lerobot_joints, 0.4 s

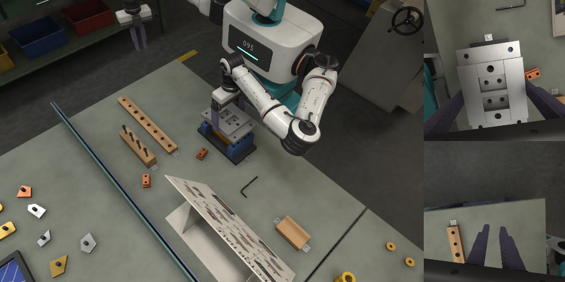R joints 97 90 -75 115 100 -110 -48, 331 -441 194, 1 0 -100, -97 26 -1, 22. L joints 93 27 -80 127 100 -98 10, 299 71 142, 0 0 -100, 100 0 0, 120. Torso joints 363. Base. Camera 820 542 983, -39 -42 -82, -74 67 1
{"right_j1.pos": 97.4, "right_j2.pos": 89.7, "right_j3.pos": -74.9, "right_j4.pos": 114.9, "right_j5.pos": 99.9, "right_j6.pos": -109.8, "right_j7.pos": -48.1, "right_grip.pos": 17, "left_j1.pos": 93.4, "left_j2.pos": 27.3, "left_j3.pos": -79.8, "left_j4.pos": 126.8, "left_j5.pos": 99.6, "left_j6.pos": -97.7, "left_j7.pos": 10.4, "left_grip.pos": 94, "t1.pos": 363.1, "forward.pos": 0.0, "left.pos": 0.0, "turn_left.pos": 0.0}

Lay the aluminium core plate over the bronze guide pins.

{"right_j1.pos": 97.4, "right_j2.pos": 89.9, "right_j3.pos": -74.9, "right_j4.pos": 115.0, "right_j5.pos": 99.9, "right_j6.pos": -109.7, "right_j7.pos": -48.1, "right_grip.pos": 17, "left_j1.pos": 93.3, "left_j2.pos": 27.0, "left_j3.pos": -80.0, "left_j4.pos": 126.7, "left_j5.pos": 99.4, "left_j6.pos": -97.7, "left_j7.pos": 10.6, "left_grip.pos": 86, "t1.pos": 363.4, "forward.pos": 0.0, "left.pos": 0.0, "turn_left.pos": 0.0}
